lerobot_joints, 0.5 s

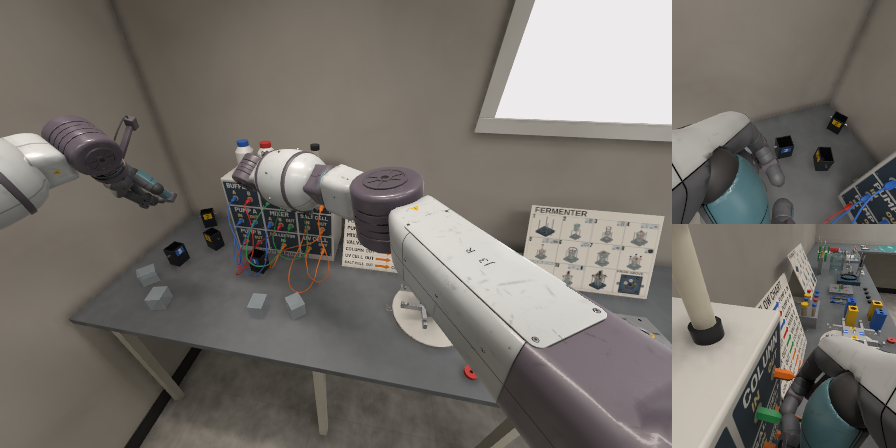R joints 100 -7 -100 41 -121 101 -16, 906 59 1063, 49 -5 -87, -26 -96 -10, 0, tips 22 51 133, 28 66 136, 9 55 79. L joints 101 67 -82 100 -117 75 -62, 777 424 1190, 38 -45 -81, -37 -88 31, 6, tips 24 -39 133, 26 -77 135, 9 -54 93. Torso joints 541. Base. Camera 147 -5 1537, 82 -6 -57, -7 -100 0
{"right_j1.pos": 99.7, "right_j2.pos": -7.4, "right_j3.pos": -100.3, "right_j4.pos": 40.8, "right_j5.pos": -121.0, "right_j6.pos": 100.5, "right_j7.pos": -16.1, "right_grip.pos": 0, "right_thumb_x.pos": 21.9, "right_thumb_y.pos": 50.7, "right_thumb_z.pos": 133.2, "right_index_x.pos": 27.5, "right_index_y.pos": 65.5, "right_index_z.pos": 136.4, "right_middle_x.pos": 9.0, "right_middle_y.pos": 55.5, "right_middle_z.pos": 78.6, "left_j1.pos": 100.8, "left_j2.pos": 66.8, "left_j3.pos": -82.4, "left_j4.pos": 100.3, "left_j5.pos": -116.7, "left_j6.pos": 74.6, "left_j7.pos": -61.9, "left_grip.pos": 5, "left_thumb_x.pos": 24.4, "left_thumb_y.pos": -38.9, "left_thumb_z.pos": 133.1, "left_index_x.pos": 26.2, "left_index_y.pos": -77.5, "left_index_z.pos": 135.4, "left_middle_x.pos": 8.8, "left_middle_y.pos": -54.0, "left_middle_z.pos": 92.8, "t1.pos": 541.2, "forward.pos": 0.0, "left.pos": 0.0, "turn_left.pos": 0.0}

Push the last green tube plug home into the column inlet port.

{"right_j1.pos": 99.8, "right_j2.pos": -6.6, "right_j3.pos": -100.2, "right_j4.pos": 42.5, "right_j5.pos": -121.0, "right_j6.pos": 101.0, "right_j7.pos": -15.2, "right_grip.pos": 0, "right_thumb_x.pos": 25.1, "right_thumb_y.pos": 51.7, "right_thumb_z.pos": 130.2, "right_index_x.pos": 28.6, "right_index_y.pos": 65.2, "right_index_z.pos": 131.4, "right_middle_x.pos": 9.0, "right_middle_y.pos": 55.5, "right_middle_z.pos": 85.6, "left_j1.pos": 100.6, "left_j2.pos": 66.7, "left_j3.pos": -82.5, "left_j4.pos": 100.3, "left_j5.pos": -116.7, "left_j6.pos": 74.5, "left_j7.pos": -61.9, "left_grip.pos": 5, "left_thumb_x.pos": 24.1, "left_thumb_y.pos": -38.7, "left_thumb_z.pos": 133.0, "left_index_x.pos": 26.1, "left_index_y.pos": -77.1, "left_index_z.pos": 135.0, "left_middle_x.pos": 8.8, "left_middle_y.pos": -54.0, "left_middle_z.pos": 92.9, "t1.pos": 541.7, "forward.pos": 0.8, "left.pos": -0.1, "turn_left.pos": 0.0}
